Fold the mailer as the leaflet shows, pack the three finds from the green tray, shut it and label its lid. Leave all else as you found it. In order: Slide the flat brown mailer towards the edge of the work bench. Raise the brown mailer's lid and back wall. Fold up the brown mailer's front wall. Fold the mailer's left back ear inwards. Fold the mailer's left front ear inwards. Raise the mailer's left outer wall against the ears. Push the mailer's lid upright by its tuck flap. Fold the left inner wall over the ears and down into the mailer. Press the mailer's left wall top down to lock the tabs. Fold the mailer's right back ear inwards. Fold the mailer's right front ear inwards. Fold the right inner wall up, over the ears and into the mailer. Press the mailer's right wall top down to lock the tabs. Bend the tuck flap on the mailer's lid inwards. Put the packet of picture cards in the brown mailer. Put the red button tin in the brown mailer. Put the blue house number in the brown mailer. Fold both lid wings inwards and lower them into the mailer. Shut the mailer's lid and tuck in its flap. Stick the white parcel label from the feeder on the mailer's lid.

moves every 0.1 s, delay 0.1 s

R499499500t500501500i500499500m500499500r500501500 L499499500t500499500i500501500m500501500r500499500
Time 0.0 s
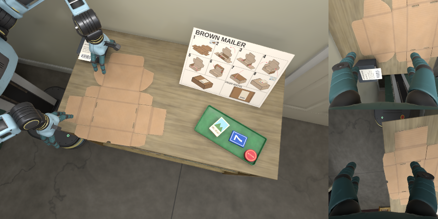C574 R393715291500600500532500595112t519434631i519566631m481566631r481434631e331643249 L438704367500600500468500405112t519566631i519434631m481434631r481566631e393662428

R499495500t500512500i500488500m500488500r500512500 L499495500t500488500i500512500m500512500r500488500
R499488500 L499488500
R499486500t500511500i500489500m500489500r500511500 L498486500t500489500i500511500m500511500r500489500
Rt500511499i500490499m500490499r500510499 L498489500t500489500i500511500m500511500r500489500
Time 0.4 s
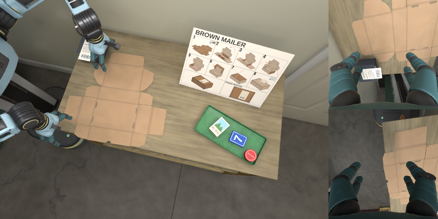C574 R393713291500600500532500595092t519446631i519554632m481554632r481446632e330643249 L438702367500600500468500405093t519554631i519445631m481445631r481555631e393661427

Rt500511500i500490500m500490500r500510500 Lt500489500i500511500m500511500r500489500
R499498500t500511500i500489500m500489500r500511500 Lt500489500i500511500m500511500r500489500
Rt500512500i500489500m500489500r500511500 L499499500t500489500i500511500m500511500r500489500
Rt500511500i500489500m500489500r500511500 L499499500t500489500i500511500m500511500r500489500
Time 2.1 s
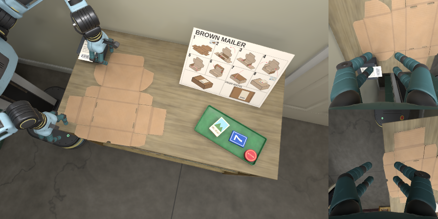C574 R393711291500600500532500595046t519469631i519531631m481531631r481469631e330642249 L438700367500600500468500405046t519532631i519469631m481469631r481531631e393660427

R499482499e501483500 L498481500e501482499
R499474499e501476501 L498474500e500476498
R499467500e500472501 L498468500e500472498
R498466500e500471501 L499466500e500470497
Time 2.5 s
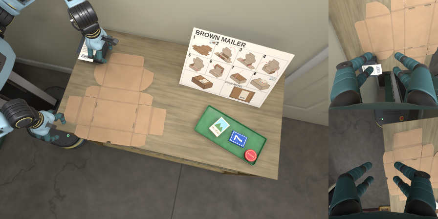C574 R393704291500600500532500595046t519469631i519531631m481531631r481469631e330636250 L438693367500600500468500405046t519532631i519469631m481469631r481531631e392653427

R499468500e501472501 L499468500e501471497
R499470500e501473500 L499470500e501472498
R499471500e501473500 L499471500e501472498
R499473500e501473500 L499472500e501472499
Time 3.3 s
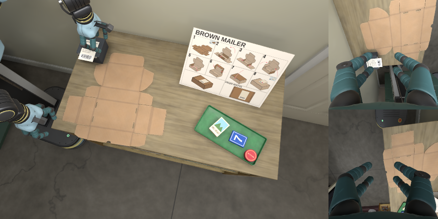C574 R393685291500600500532500595046t519469631i519531631m481531631r481469631e330617250 L438674367500600500468500405046t519532631i519469631m481469631r481531631e392635427

R499471500e501473501 L499472500e501472498
R499473500e502474500 L499473500e501473498
R499473500e502473500 L499473500e501473499
R499475500e502473500 L498474500e501473499
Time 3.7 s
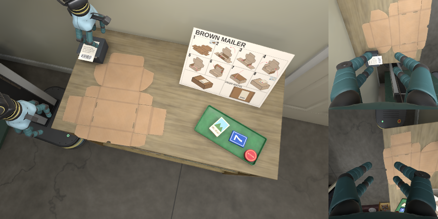C574 R393677291500600500532500595046t519469631i519531631m481531631r481469631e330611250 L438666367500600500468500405046t519532631i519469631m481469631r481531631e392628427

R499480500e503475500 L498479500e501476500
R498487500 L498486500
hold
hold
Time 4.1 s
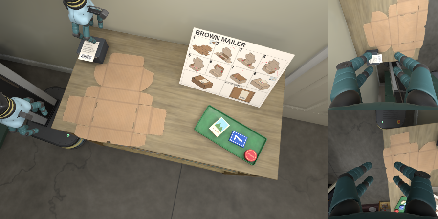C574 R393672291500600500532500595046t519469631i519531631m481531631r481469631e330603250 L438660367500600500468500405046t519532631i519469631m481469631r481531631e393621427

hold
hold
hold
B500499500
B500494501
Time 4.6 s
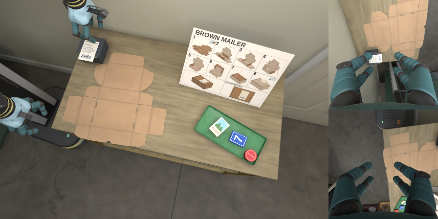C574 R393671291500600500532500595046t519469631i519531631m481531631r481469631e330602249 L438660367500600500468500405046t519532631i519469631m481469631r481531631e392620427

B500485504
B501475506
B501466508
B501457510
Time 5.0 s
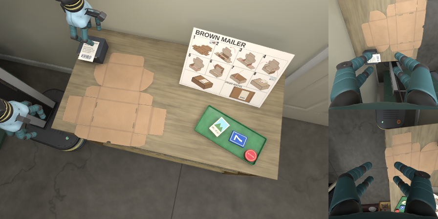C574 R391671284500600500531500595046t519469631i519531631m481531631r481469631e328602241 L435660361500600500469500405046t519532631i519469631m481469631r481531631e389620420

L498499497 B501450512
B502444513
R499499500 B502440514
B502436515
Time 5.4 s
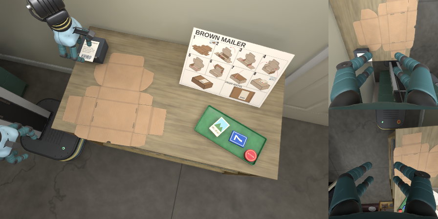C574 R387671265500600500527500596046t519469631i519531631m481531631r481469631e326602220 L428660344500600500473500404046t519532631i519469631m481469631r481531631e379620401

B502433516
B503432516
B503433516
B502436515
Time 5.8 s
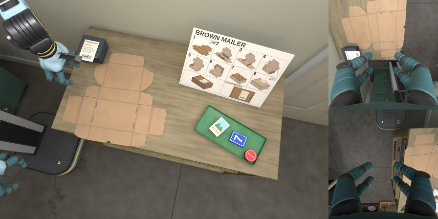C574 R384671245500600500523500597046t519469631i519531631m481531631r481469631e325602201 L421660325500600500477500403046t519532631i519469631m481469631r481531631e372620384

B502439515
B502444513
B501450512
B501458510
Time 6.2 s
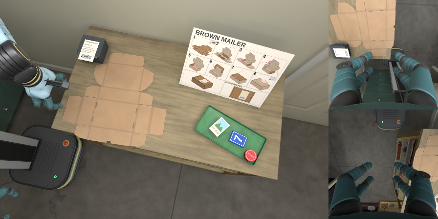C574 R381671222500600500519500598046t519469631i519531631m481531631r481469631e324602173 L414660304500600500481500402046t519532631i519469631m481469631r481531631e361620358

B501466508
B501474506
B500484504
B500493503
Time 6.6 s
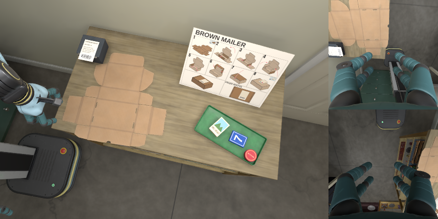C574 R380671212500600500517500599046t519469631i519531631m481531631r481469631e324602162 L412660295500600501483501401046t519532631i519469631m481469631r481531631e358620348

B504493507
B510484518
B518472531
B525462542
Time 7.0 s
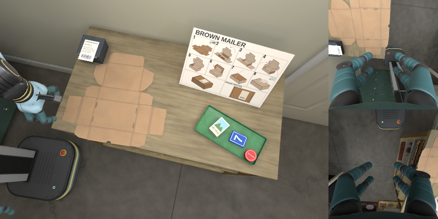C574 R384671214500600499512501599046t519469631i519531631m481531631r481469631e332602158 L412660298500600499488499401046t519532631i519469631m481469631r481531631e356620345

B531454551
B534449557
B536447559
B535449558
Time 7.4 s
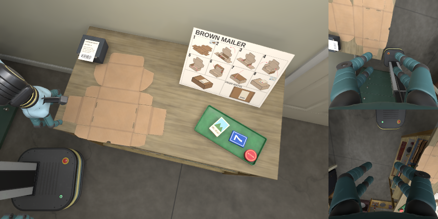C574 R402671206499600500496500600046t519469631i519531631m481531631r481469631e358602146 L416660294500600500504500400046t519532631i519469631m481469631r481531631e352620334

B533453555
B528459548
B522467537
B514478525
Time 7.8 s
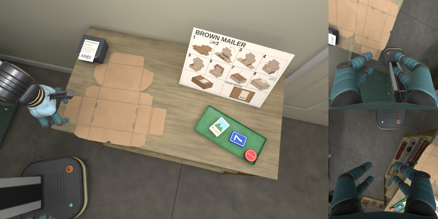C574 R418671206499600500482500598046t519469631i519531631m481531631r481469631e382602140 L420660295499600500518500402046t519532631i519469631m481469631r481531631e350620326

B507489512
B504494508
B509489516
B518479532
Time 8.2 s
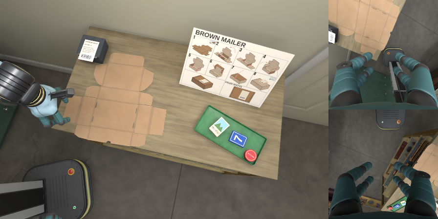C574 R420671207500600500479500598046t519469631i519531631m481531631r481469631e387602139 L419659296500600500521500402046t519532631i519469631m481469631r481531631e349620324

B527468546
B535461557
B540455565
B543452570
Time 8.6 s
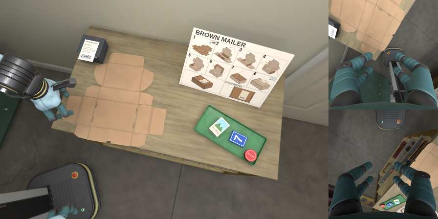C574 R435671212500600500465500594046t519469631i519531631m481531631r481469631e408602140 L421660300500600500535500406046t519532631i519469631m481469631r481531631e349620319

B544452572
B543453571
B540456567
B535461559
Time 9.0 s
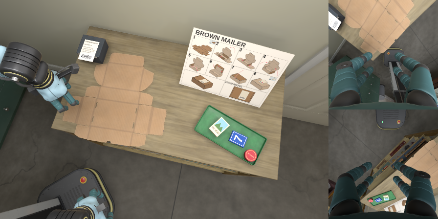C574 R457671226500600500445500583046t519469631i519531631m481531631r481469631e451602151 L423660308500600500555500417046t519532631i519469631m481469631r481531631e348620309

B529468548
B521476535
B512486520
B504494509
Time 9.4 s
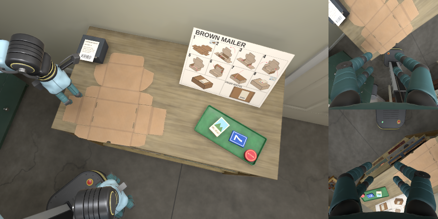C574 R467672234499600500436500577046t519469631i519531631m481531631r481469631e468602159 L424660312499600500564500423046t519532631i519469631m481469631r481531631e348620305

B502496510
B505492521
B509486535
B512480548
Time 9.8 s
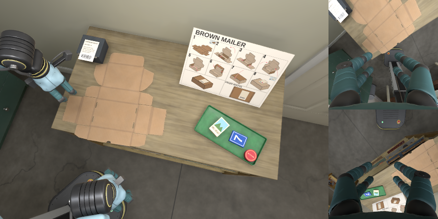C574 R465671239500600500431500573046t519469631i519531631m481531631r481469631e473602164 L418659315500600500569500427046t519532631i519469631m481469631r481531631e345620303

B516475558
B518472566
B520470573
B521469577
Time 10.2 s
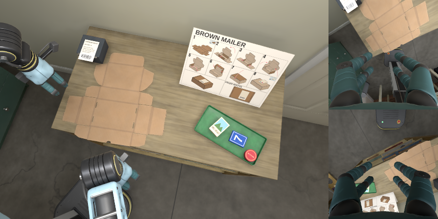C574 R467671254500600500419500559046t519469631i519531631m481531631r481469631e488602182 L407660320499600500581500441046t519532631i519469631m481469631r481531631e336620294

B522469579
B521469578
B520470574
B519472568
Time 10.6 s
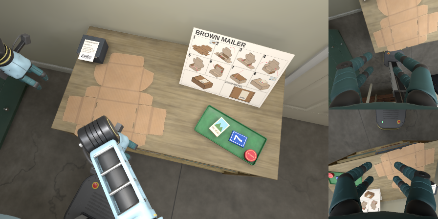C574 R464671273500600499408500539046t519469631i519531631m481531631r481469631e500602207 L390660323500600500592500461046t519532631i519469631m481469631r481531631e327620282

B517476561
B514479552
B510484541
B507489528
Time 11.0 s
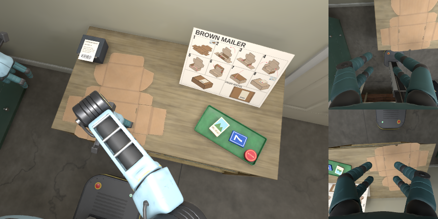C574 R460671284500600499403500525046t519469631i519531631m481531631r481469631e505602222 L380660323500600500597500475046t519532631i519469631m481469631r481531631e324620274

B503494514
hold
hold
hold
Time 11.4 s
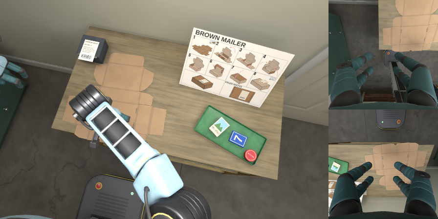C574 R458671286500600500402500522046t519469631i519531631m481531631r481469631e506602228 L377660322500600500598500478046t519532631i519469631m481469631r481531631e322620270

hold
hold
hold
hold
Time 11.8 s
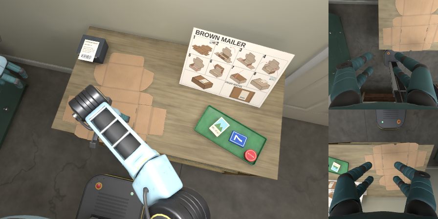C574 R458671287500600500402500522046t519469631i519531631m481531631r481469631e506602228 L377660322500600500598500478046t519532631i519469631m481469631r481531631e323620271

hold
hold
R499500499
R495502500500497502500
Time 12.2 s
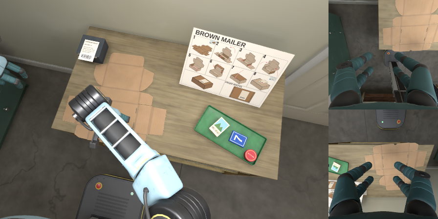C574 R458671286500600500402500522046t519469631i519531631m481531631r481469631e506602228 L377660322500600500598500478046t519532631i519469631m481469631r481531631e322620271

R488504501500493505500
R478507502501488510500
R468509503502483515500e505521513
R458510505504478520500e507528516
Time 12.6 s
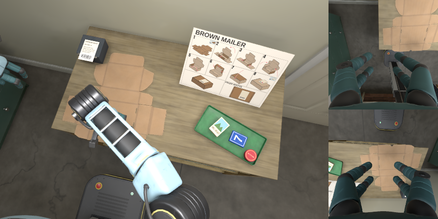C574 R452673287492600500401492511046t519469631i519531631m481531631r481469631e507605230 L377660322500600500598500478046t519532631i519469631m481469631r481531631e323620271

R450510506506475525500e509536519
R443507508509472530500e509542520
R439502509512470534500e510549519
R438495512517471539500e511557517
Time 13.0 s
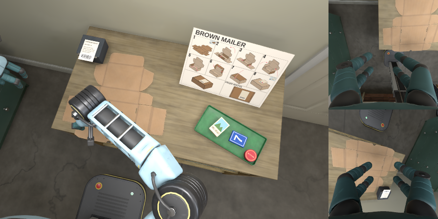C574 R435676290464593500409464481046t519469631i519531631m481531631r481469631e509616236 L377660322500600500598500478046t519532631i519469631m481469631r481531631e322620271

R442487517522474542500e512564513
R451480523527479545500e512569508
R465474531532485545500e512573501 Le502500501
R483471541537494544500e511575494
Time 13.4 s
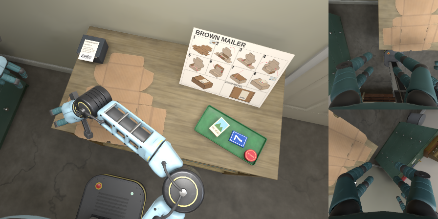C574 R417670297426566506441439447046t519469631i519531631m481531631r481469631e513636240 L377660322500600500598500478046t519532631i519469631m481469631r481531631e322620271

R505472550541504541500e510580485
R527475556546513537500e510576477
R540479554549521530500e509567472
R542483545550525521500e508549473
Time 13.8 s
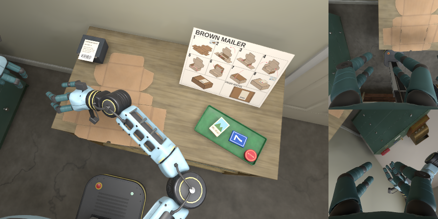C574 R420661314408522533461450423046t519469631i519531631m481531631r481469631e516659235 L377660322500600500598500478046t519532631i519469631m481469631r481531631e322620271

R537487534546529511500e507532478
R533494528540532501500e506521482
R533505527532535493500e504516486
R541517532522539488500e500516490
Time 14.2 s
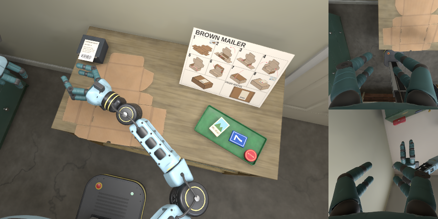C574 R430657324420495560442479421046t519469631i519531631m481531631r481469631e518666229 L377660322500600500598500478046t519532631i519469631m481469631r481531631e322620271

R555529541510544486500e496518493
R576543551495549487500e489526495
R596564553480551490500e481534496
R608590544465549495500e475540495
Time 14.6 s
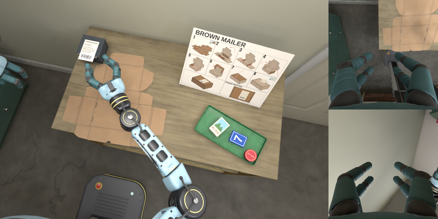C574 R449665339455495589411497455046t519469631i519531631m481531631r481469631e517671226 L377660322500600500598500478046t519532631i519469631m481469631r481531631e322620271

R604613522455542500500e471542493
R587626497449532504500e470540490
R563626475449521507500e472536489
R539614462454511509500e475531489
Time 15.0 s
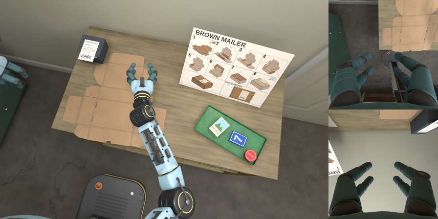C574 R481699347496538592401488501047t519469631i519531631m481531631r481469631e510683224 L377660322500600500598500478046t519532631i519469631m481469631r481531631e322620271

R521596457461505511500e479524490
R509573461470501510500e483518493
R503549470479500508500e487511496
R500528481488499505500e492506499
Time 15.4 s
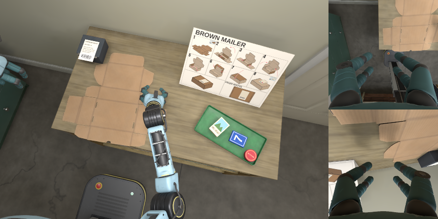C574 R489731333494573568403479514047t519469631i519531631m481531631r481469631e503693219 L377660322500600500598500478046t519532631i519469631m481469631r481531631e322620271

hold
hold
R500501498499500500500
hold
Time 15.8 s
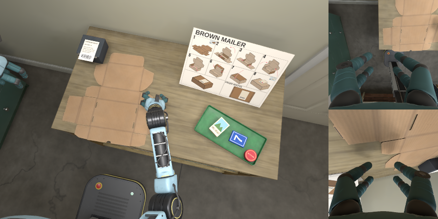C574 R489735331492576564404478514047t519469631i519531631m481531631r481469631e502694219 L377660322500600500598500478046t519532631i519469631m481469631r481531631e322620271

R500499499
hold
L501500498500501499500
L507504497499503496500
L518509495497508490500
L532515491495513481500e499510503
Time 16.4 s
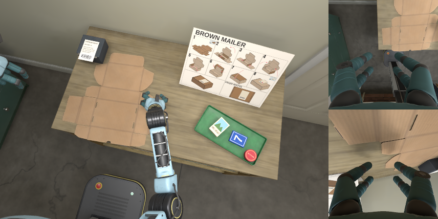C574 R489735331492576564403478514047t519469631i519531631m481531631r481469631e502694219 L379661322503600499597496475046t519532631i519469631m481469631r481531631e322621271

L546519487493518472500e499513504
L560519483493520462500e496517503
L570515482494520452500e495522504
L577506483496517443500e492528503
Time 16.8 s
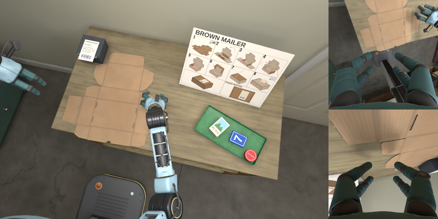C574 R489735331492576564404478514047t519469631i519531631m481531631r481469631e502694219 L397667317536592487582462458047t519532631i519469631m481469631r481531631e321625272

L577494491499509437500e491531502
L570484506502497434500e490535501
L556479526503482436500e489538499
L538484548501466443500e489542498
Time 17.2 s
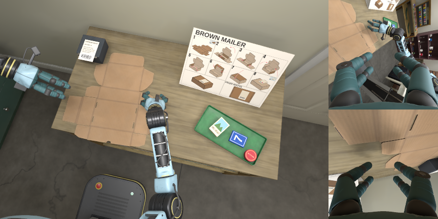C574 R489735331492576564404478514047t519469631i519531631m481531631r481469631e502694219 L422663317585549484538419455047t519532631i519469631m481469631r481531631e319635272

L518498568494452454500e492543497
L502520578481442466500e497548497
L492543579463437473500e506554499
L489562569444438474500e515563498
